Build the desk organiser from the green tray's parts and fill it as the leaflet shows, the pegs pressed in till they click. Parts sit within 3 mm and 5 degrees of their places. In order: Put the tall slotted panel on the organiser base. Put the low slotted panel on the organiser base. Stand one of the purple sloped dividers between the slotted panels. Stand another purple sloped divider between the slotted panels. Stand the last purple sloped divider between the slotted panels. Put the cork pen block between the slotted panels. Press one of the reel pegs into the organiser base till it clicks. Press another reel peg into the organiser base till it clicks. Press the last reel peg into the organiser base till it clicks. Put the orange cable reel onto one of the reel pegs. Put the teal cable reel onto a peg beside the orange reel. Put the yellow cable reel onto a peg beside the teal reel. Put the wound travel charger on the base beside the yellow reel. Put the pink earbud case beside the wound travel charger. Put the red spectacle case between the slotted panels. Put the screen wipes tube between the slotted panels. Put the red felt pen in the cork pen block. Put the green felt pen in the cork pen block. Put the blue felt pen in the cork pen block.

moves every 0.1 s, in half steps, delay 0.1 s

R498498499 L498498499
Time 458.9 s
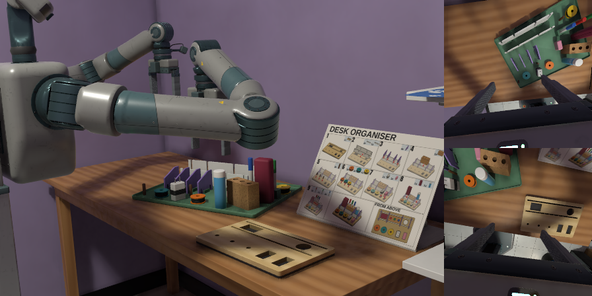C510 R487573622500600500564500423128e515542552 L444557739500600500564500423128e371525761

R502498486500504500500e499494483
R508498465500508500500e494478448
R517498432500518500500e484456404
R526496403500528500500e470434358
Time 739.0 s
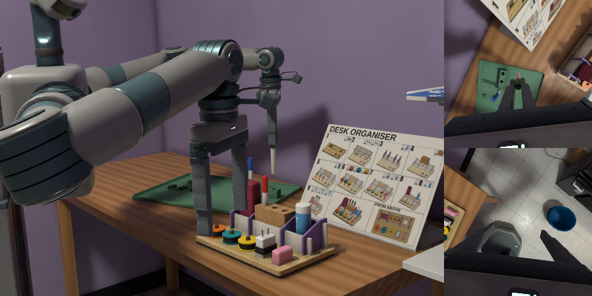C510 R497573473500600500457500410128e443529412 L535580676501600505480505402015e458514712

L486454361509508498500
L486454361509508498500
L486454361509508498500
L486456361509508498500
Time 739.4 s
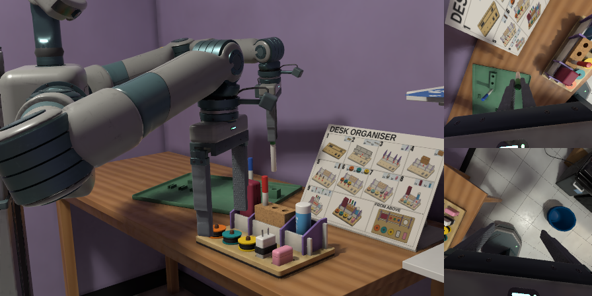C510 R497573473500600500457500410128e443529412 L533573655503599510476511403015e465508702

L488456361509508498500e558456404
L486456359509508498500
L486456359509506496500
L486456359507506496500
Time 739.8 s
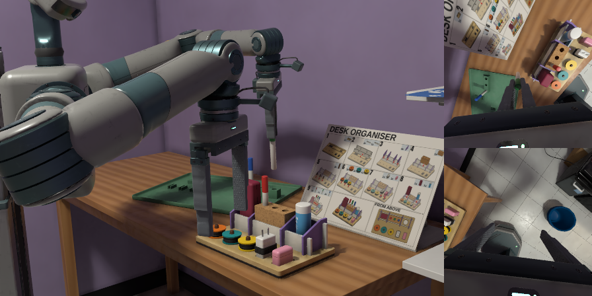C510 R497573473500600500457500410128e443529412 L531566633504599515472516405015e474501689

L487458363507506496500
L488462368507506498500e539464384
L487470378507506498500
L488482390
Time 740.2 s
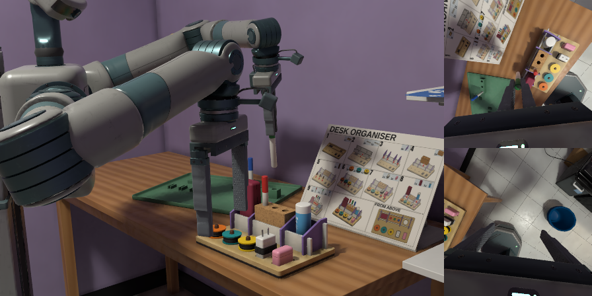C510 R497573473500600500457500410128e443529412 L529560612506598520470521407015e481495672

L490496410504504499500
L492508427502502499500
L493524446
L494538461501502498500
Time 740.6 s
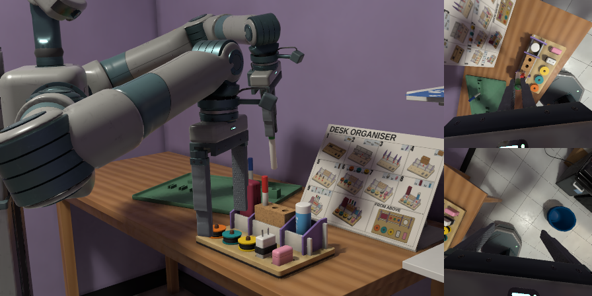C510 R497573473500600500457500410128e443529412 L528558597507597522468524408015e484493658

L496564476
L497584489e519546491
L497598495e520554495
L496594499e517550499
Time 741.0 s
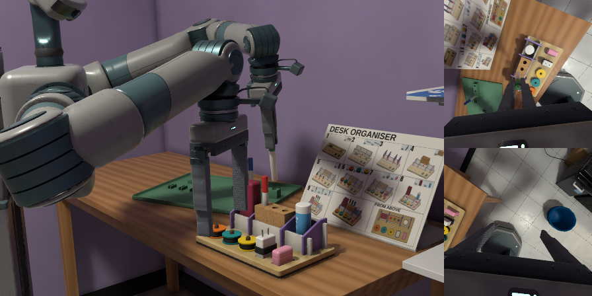C510 R497573473500600500457500410128e443529412 L527566592508597523467524409015e487497654

L496572501
L498546501
L498524501
L498512501
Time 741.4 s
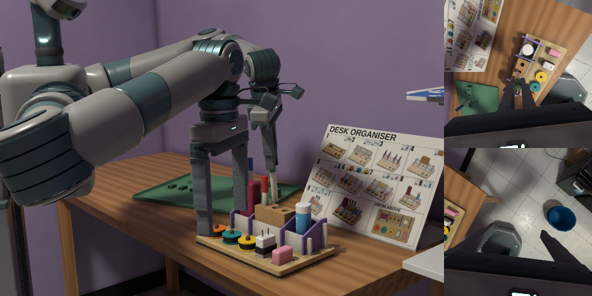C510 R497573473500600500457500410128e443528412 L527579591508597523467524409015e489503654

L498506501
L498504501
hold
hold
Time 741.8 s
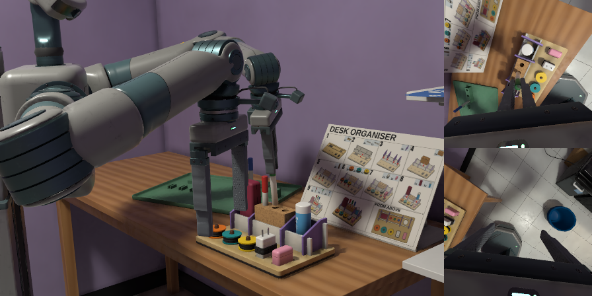C510 R497573473500600500457500410128e443528412 L527581591508597523467524409015e489505654

hold
hold
L496502501
L496506501
L496510499501502498500
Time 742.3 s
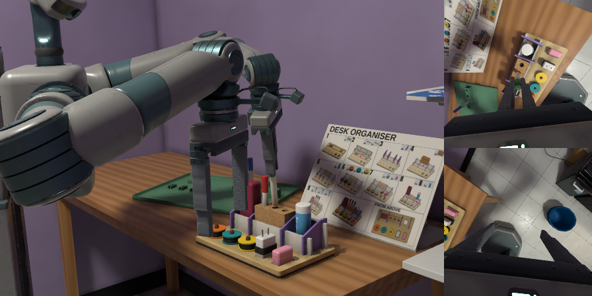C510 R497573473500600500457500410128e443528412 L527581591508597523467524409015e490505654

hold
L497506497
hold
L496502501496500501500
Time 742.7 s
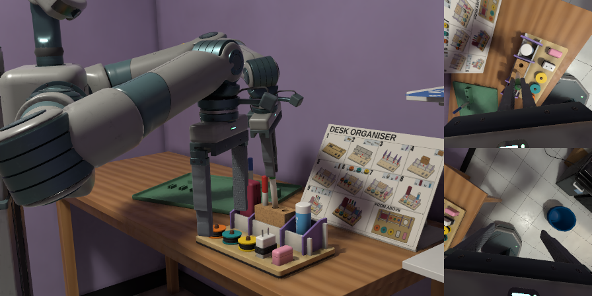C510 R497573473500600500457500410128e443528412 L527583591509597523467525409015e490505654

L498502506491500504500
L500502508488500505500
L501502511486500504500
L502500513486500504500
